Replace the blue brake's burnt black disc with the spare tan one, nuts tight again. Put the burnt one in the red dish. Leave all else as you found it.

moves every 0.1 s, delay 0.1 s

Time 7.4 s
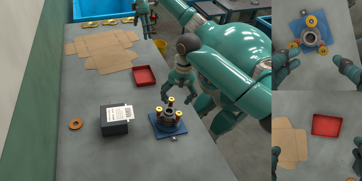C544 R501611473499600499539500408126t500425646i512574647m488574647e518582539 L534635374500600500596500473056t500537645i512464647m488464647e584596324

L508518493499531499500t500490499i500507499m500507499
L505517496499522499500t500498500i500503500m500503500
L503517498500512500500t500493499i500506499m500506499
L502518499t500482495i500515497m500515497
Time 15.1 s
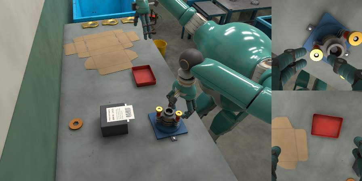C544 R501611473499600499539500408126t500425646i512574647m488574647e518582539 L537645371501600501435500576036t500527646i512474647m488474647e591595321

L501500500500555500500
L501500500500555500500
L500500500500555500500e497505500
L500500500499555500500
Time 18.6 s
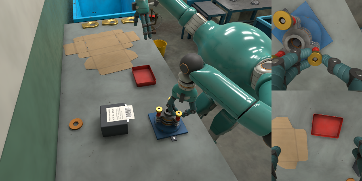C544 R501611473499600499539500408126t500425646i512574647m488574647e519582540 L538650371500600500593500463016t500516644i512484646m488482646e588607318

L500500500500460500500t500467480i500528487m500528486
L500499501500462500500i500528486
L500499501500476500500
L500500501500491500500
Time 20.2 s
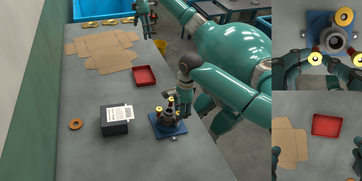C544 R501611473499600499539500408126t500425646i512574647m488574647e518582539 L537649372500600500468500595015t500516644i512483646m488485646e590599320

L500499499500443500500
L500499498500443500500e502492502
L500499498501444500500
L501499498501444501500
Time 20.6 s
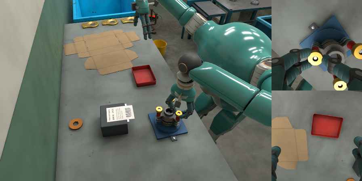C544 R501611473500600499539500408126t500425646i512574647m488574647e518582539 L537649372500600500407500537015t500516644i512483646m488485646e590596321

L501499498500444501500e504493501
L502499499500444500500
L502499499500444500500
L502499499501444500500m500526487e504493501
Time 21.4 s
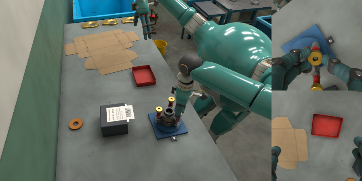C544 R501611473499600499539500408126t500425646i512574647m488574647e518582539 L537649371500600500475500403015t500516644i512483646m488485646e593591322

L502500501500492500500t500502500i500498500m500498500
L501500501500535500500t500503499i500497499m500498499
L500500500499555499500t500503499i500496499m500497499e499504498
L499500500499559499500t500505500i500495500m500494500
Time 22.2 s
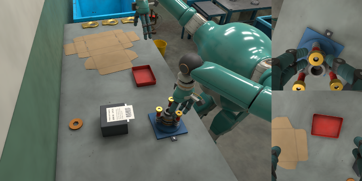C544 R501611473499600499539500408126t500425646i512574647m488574647e518582539 L537649371500600500415500447031t500525645i512477646m488476646e592594321

L500500501499559499500
L500500501500559500500
L500500501500559500500e499504499
L501500501500559499500
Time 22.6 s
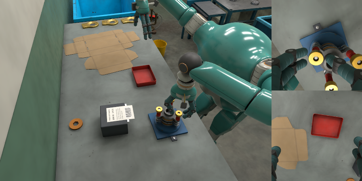C544 R501611473499600499539500408126t500425646i512574647m488574647e518582539 L537649372500600500406500533032t500525645i512476646m488475647e591596320

L501500501499559499500
L501500501499559500500
L501500500500559500500e498505500
L501500500500559499500
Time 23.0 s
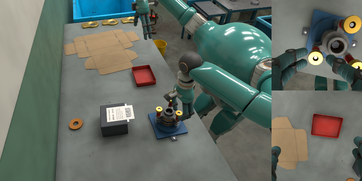C544 R501611473499600499539500408126t500425646i512574647m488574647e518582539 L537649372500600500467500594032t500525645i512476646m488475647e590599320

L501500500500559499500
L500500500500559500500e498505500
L500500499500559500500
L501500499499559500500
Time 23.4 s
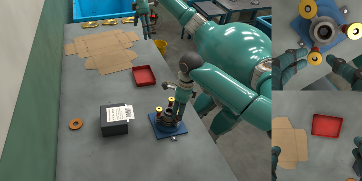C544 R501611473499600499539500408126t500425646i512574647m488574647e518582539 L537649372500600500553500585032t500525645i512476646m488475647e589602319

L501500499499559500500
L501500499500559499500t500496500i500504500m500504500e499506499
L500500499500559499500m500505500
L500500499500555500500t500495500i500504500m500505500
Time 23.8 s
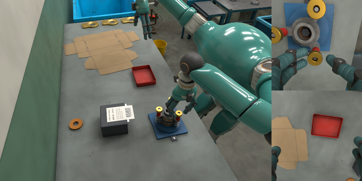C544 R501611473499600499539500408126t500425646i512574647m488574647e518582539 L538649372500600500599500511032t500525645i512476646m488476647e589605319

L500501499499534500500t500495500i500504500m500505500e499503500
L500500500499512500500t500496500i500504500m500505500
Lt500496500i500504500m500501500
Lt500494498i500504499m500505498
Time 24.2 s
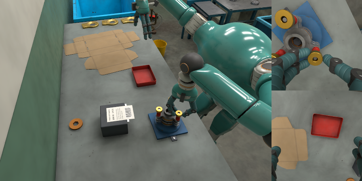C544 R501611473499600499539500408126t500425646i512574647m488574647e518582539 L538649371500600500591500459021t500519645i512481646m488481647e588606319

L500500500500496500500t500481491i500514494m500516493
L500500500500475500500t500474486i500520491m500522490
L500500501501452500500t500480491i500515494m500517494e502493501
L500499501501443500500t500483493m500516495
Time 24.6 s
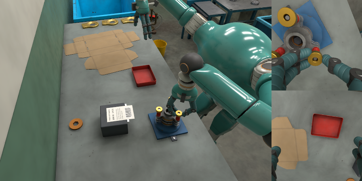C544 R501611473499600499539500408126t500425646i512574647m488574647e518582539 L538649371500600500597500474016t500516644i512483646m488482646e588606319

L500499501500441501500t500484493i500513496m500515495
L500499501500441500500i500512496e502492501
L500499501501441500500t500484493m500514495
L500499500500441501500i500513495m500515495
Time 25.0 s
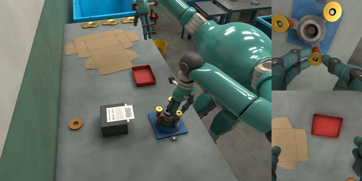C544 R501611473500600499539500408126t500425646i512574647m488574647e519582539 L538649372500600500581500558017t500517644i512483646m488482646e589603319

L500500500500441500500e502493501
L500500500501441500500t500482492i500514495m500516494
L500499500501441500500t500480491i500516494m500518493
L500499499500441500500t500479490i500517493e501493502
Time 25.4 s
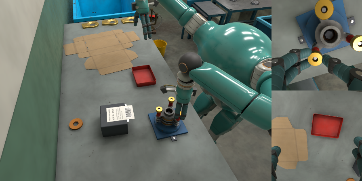C544 R501611473500600499539500408126t500425646i512574647m488574647e518582539 L537649372500600500505500600017t500517644i512483646m488482646e589600320

L500500499500441500500
L501499500500441501500i500516494e503491502
L501499499500441501500
L501500499500441500500
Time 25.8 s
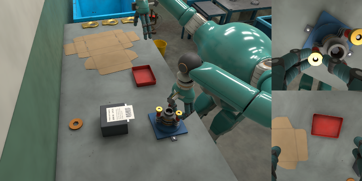C544 R501611473499600499539500408126t500425646i512574647m488574647e518582539 L537649372500600500425500567016t500517645i512484646m488483646e590597320

L501500499501441500500e503494501
L501499499501441500500
L502499499500441500500
L502500500500441500500e504491502
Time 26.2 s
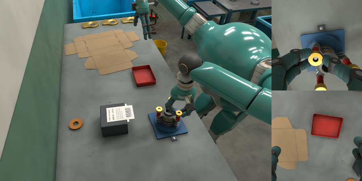C544 R501611473499600499539500408126t500425646i512574647m488574647e518582539 L537649371500600501401500483016t500517645i512484646m488483646e591594321

L502500500500441501500
L502499500500441500500
L502499500500441500500t500484493i500512496m500513495
L502500500500441500500t500494498i500504499m500505499e503492502
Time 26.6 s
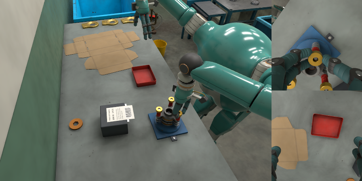C544 R501611473500600499539500408126t500425646i512574647m488574647e518582539 L537649371500600500451500413016t500517645i512484646m488483646e593591321

L502499500500449500500t500501500i500499500m500499500
L501500500500490500500t500502500i500498500m500498500
L500500500500535500500t500503500i500497500m500497500
L499500500500555500500t500504500i500496500m500496500e499505498
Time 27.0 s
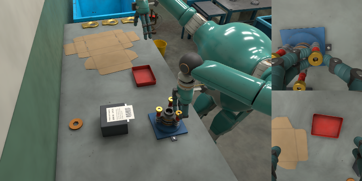C544 R501611473499600499539500408126t500425646i512574647m488574647e518582539 L537649371500600500507500400020t500519645i512482646m488481647e593590322

L499500500500559500500t500506500i500495500m500495500
L499500501499559500500
L499501501499559500500t500503500i500497500
L499500501500559499500m500499500e497505499
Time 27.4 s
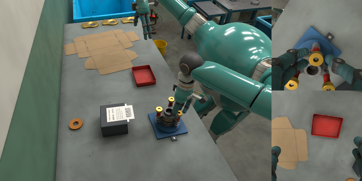C544 R501611473499600499539500408126t500425646i512574647m488574647e518582539 L537649371500600500429500430030t500525645i512478646m488476647e593592321

L500500501500559499500
L500500501500559500500i500499500
L500500501500559500500e498505499
L500500501499559500500
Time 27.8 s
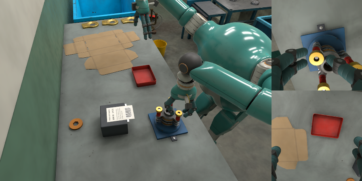C544 R501611473499600499539500408126t500425646i512574647m488574647e518582539 L537649372500600501401500512032t500525645i512476646m488475647e591595320

L500500501499559500500
L501501501500559500500
L501500500500559499500e500505498
L501500500499559499500
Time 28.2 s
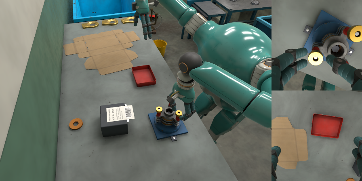C544 R501611473499600499539500408126t500425646i512574647m488574647e519582539 L537649372500600500447500585033t500525645i512476646m488475647e590598320

L501499501500559500500
L501500500500559500500e500506498
L501500499500559500500
L501500499500559500500
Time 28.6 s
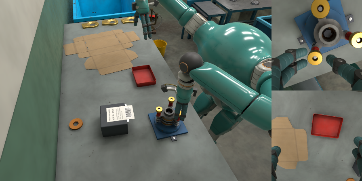C544 R501611473499600499539500408126t500425646i512574647m488574647e519582539 L537649372500600500533500594033t500525645i512476646m488475647e589601319

L501501499499559500500e499506499
L501500499499559499500
L500499500500559499500t500497500i500504500m500504500
L500500499500559500500t500491500i500505500m500505500e498506500
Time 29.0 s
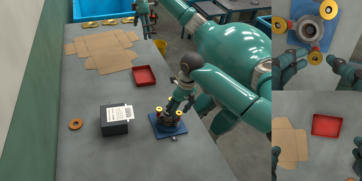C544 R501611473499600499539500408126t500425646i512574647m488574647e518582539 L538649372500600500595500533033t500525645i512476646m488475647e589604319

L500500499500555500500t500496500m500505500
L500500499500534500500t500496500i500505500m500505500
L500500500500512500500t500496500i500505500m500501500
L500500500
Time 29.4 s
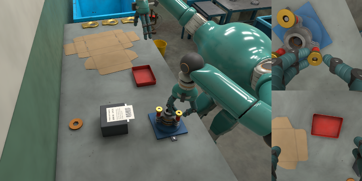C544 R501611473499600499539500408126t500425646i512574647m488574647e518582539 L538649371500600501592500461023t500520645i512480646m488480647e588606318

Lt500496499i500503499m500505499
L500500500500496500500t500489495i500509496m500512496
L500501501500475500500t500482492i500515494m500517494
L500500501500452500500t500483492e502492501
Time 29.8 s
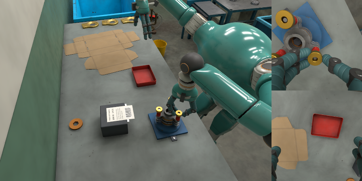C544 R501611473499600499539500408126t500425646i512574647m488574647e518582539 L538649371500600501592500461018t500517645i512482646m488481647e588607318

L500500501500443500500t500481492i500515495m500517494
L500500501500441501500
L500500501500441501500t500481491i500515495e502493501
L500500500500441500500t500480491i500516494m500518493
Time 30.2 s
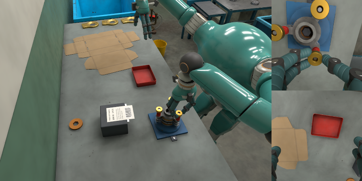C544 R501611473499600499539500408126t500425646i512574647m488574647e519581539 L538649372500600500592500539016t500516645i512483646m488482646e589604319

L500500500501441500500
L500500500500441501500t500479490i500517493e503491501
L500500500500441501500
L500500499500441500500
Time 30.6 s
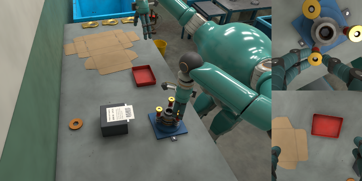C544 R501611473499600499539500408126t500425646i512574647m488574647e518582539 L537649372500600500528500596016t500516645i512483646m488483646e589600320

L500500499501440500500
L500500499500441501500e503492501
L501500499500441501500
L501500499500441500500
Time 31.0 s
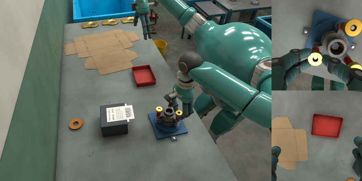C544 R501611473500600499539500408126t500425646i512574647m488574647e518582539 L537649372500600499442500582016t500516645i512483646m488483646e590598320

L501500499501441500500e503494501
L501500499500441501500
L502500499500441501500e504493501
L502500499500441500500
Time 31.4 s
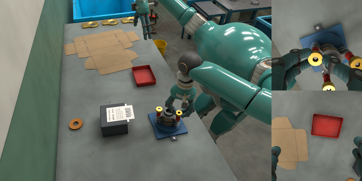C544 R501611473500600499539500408126t500425646i512574647m488574647e518582539 L536649371500600499400500506016t500517645i512484646m488483646e591595321

L502500499501441500500
L502500499501441501500e504492502
L502500500500441501500
L502500500500441500500t500483493i500512496m500513495
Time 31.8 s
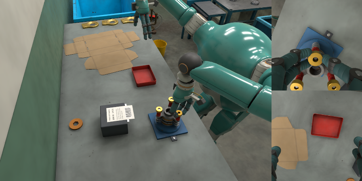C544 R501611473499600499539500408126t500425646i512574647m488574647e518582539 L537649371500600500433500426016t500517645i512484646m488483646e592592321

L502501500500441500500t500494498i500504499m500505499
L502501500500449501500t500501500i500499500m500499500e503493502
L501500500500490500500t500502500i500498500m500498500
L500501500500535499500t500503500i500497500m500497500
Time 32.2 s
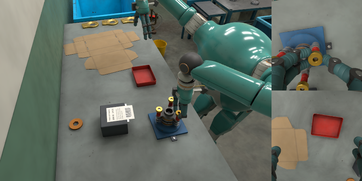C544 R501611473499600499539500408126t500425646i512574647m488574647e518582539 L537649371500600500512500401018t500518645i512483646m488482647e593589322

L499501500500555499500t500504500i500496500m500496500
L499500500500559500500t500506500i500495500m500495500e498505499
L499500501500559500500
L499500501500559500500i500497500m500498500
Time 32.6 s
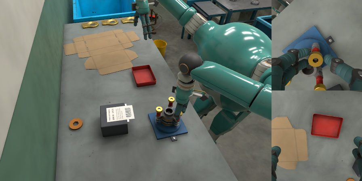C544 R501611473499600499539500408126t500425646i512574647m488574647e518582539 L537649371500600500446500416027t500522645i512479646m488478647e593592321

L499500501499559499500
L500500501499559499500e497503500
L500500501500559499500
L500500501500559500500
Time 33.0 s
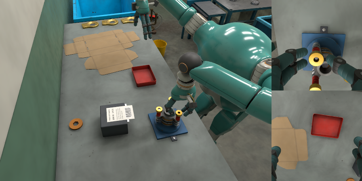C544 R501611473499600499539500408126t500425646i512574647m488574647e518582539 L537649371501600499401500489032t500525645i512476646m488476647e591594321

L500500501500559500500
L501500501500559499500e497505500
L501500501500559499500
L501500501500559500500
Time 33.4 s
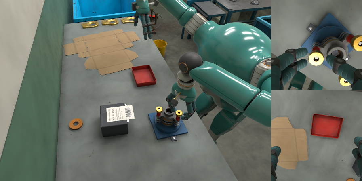C544 R501611473499600499539500408126t500425646i512574647m488574647e518582539 L537649372500600500430500571032t500525645i512476646m488476647e590597320

L501500500500559500500e500506498
L501500500499559499500
L501500500499559499500
L500500500500559499500e498506499
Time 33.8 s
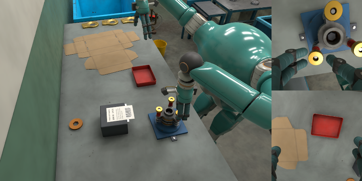C544 R501611473499600499539500408126t500425646i512574647m488574647e518582539 L538649372500600500511500599032t500525645i512476646m488476647e589600320

L501500499500559499500
L501500499500559500500
L500501499500559500500e500505499
L500500499500559499500t500496500i500503500m500504500
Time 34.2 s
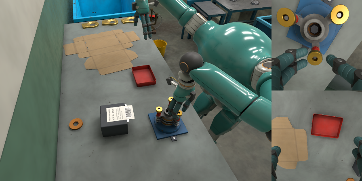C544 R501611473499600499539500408126t500425646i512574647m488574647e519582539 L538649372500600500585500553032t500525645i512476646m488476647e589603319

L500500499500559499500i500504500m500505500
L500500499500555499500t500496500m500505500
L500500499499534500500t500496500i500504500m500505500
L500500500499512500500t500496500i500504500m500501500
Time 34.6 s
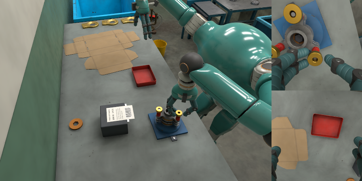C544 R501611473499600499539500408126t500425646i512574647m488574647e518582539 L538649371500600500595500469026t500522645i512479646m488479647e588606319

L500500500500502500500t500496500i500504500
Lt500499500i500499500m500501499
L501500500500495500500t500494498i500504499m500507498
L500500501500475500500t500486494i500511496m500514495e502495500
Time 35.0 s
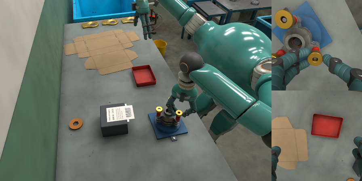C544 R501611473499600499539500408126t500425646i512574647m488574647e518582539 L538649371500600500591500459021t500518645i512481647m488480647e588607319

L500500501500453500500t500482492i500516494m500517494
L500499501501443501500t500487494i500512496m500513495
L500499501501441501500t500486494m500514495e504490501
L500499501500441500500
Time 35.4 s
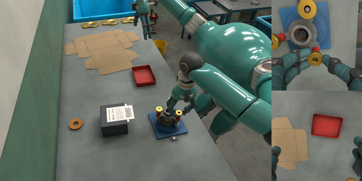C544 R501611473499600499539500408126t500425646i512574647m488574647e518582539 L538649371500600500599500517017t500517644i512483646m488482646e588605319

L500499501500441500500m500513496
L500499500500441501500t500484493i500513495m500515495
L500499500501441501500t500485494i500512496m500514496e502492502
L500499500501441500500
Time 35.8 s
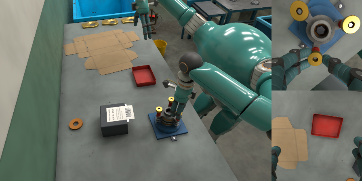C544 R501611473500600499539500408126t500425646i512574647m488574647e518582539 L537649372500600500548500587017t500517644i512483646m488482646e589602319

L500499500500441500500t500483493i500514495m500515495
L500500499500440500500t500480491i500516494m500517493e502492502
L500500499500441501500t500479490m500517493
L500499499500441501500
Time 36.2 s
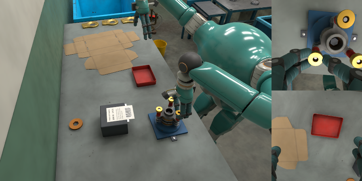C544 R501611473500600499539500408126t500425646i512574647m488574647e518582539 L537649372500600500462500592017t500517645i512483646m488483647e590598320

L500499499500441500500e503492501
L501499499501441500500
L501499499500441501500
L501499499500441500500
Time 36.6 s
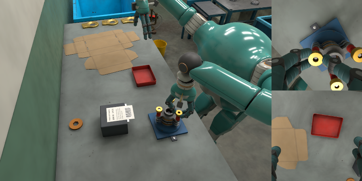C544 R501611473499600499539500408126t500425646i512574647m488574647e518582539 L537649372500600501404500528016t500517645i512484646m488483646e591595320

L501499499500441500500e502493502
L502499499500441500500
L502499499500441501500e505490502
L502499499500441501500
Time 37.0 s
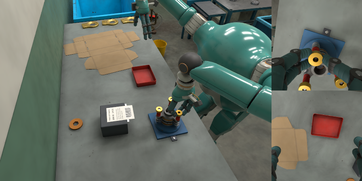C544 R501611473500600499539500408126t500425646i512574647m488574647e518582539 L537649371500600500418500442016t500517645i512484646m488483646e592593321

L502499499501440500500t500484493i500511496m500513495
L502500499501440500500t500494498i500504499m500505499
L502499500500449500500t500501500i500499500m500499500
L501499500500491500500t500502500i500498500m500498500e501497501
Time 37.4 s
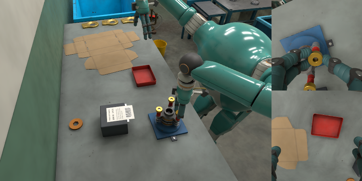C544 R501611473499600499539500408126t500425646i512574647m488574647e518582539 L537649371500600501495500400017t500517645i512483646m488483647e593590322

L500500500500535500500t500503500i500497500m500498500
L500500500499555500500t500504500i500496500m500497500
L499501500499559499500t500506500i500495500m500494500e497505499
L499500501499559499500
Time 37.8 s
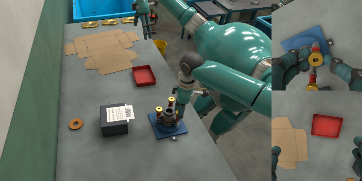C544 R501611473499600499539500408126t500425646i512574647m488574647e518582539 L537648371500600500467500406024t500521645i512480646m488480647e593591321

L499500501500559500500m500497499
L499500501500559500500
L500500501500559499500i500499500e497505499
L500500501499559499500
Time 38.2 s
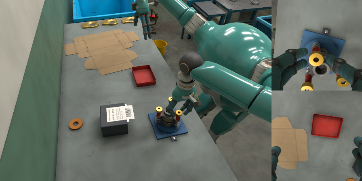C544 R501611473499600499539500408126t500425646i512574647m488574647e518582539 L537649371500600500406500467032t500525645i512476646m488476646e592594321

L500500501499559500500
L500500501500559500500
L501500501500559500500e499505499
L501500501500559499500
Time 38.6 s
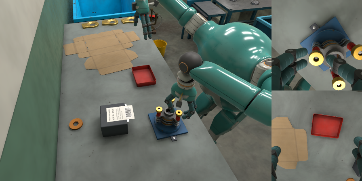C544 R501611473499600499539500408126t500425646i512574647m488574647e518582539 L537648372500600500415500553033t500526645i512476646m488476646e590597320

L501500501500559499500
L501500500500559500500e499505499
L501500500499559500500
L501500500499559500500
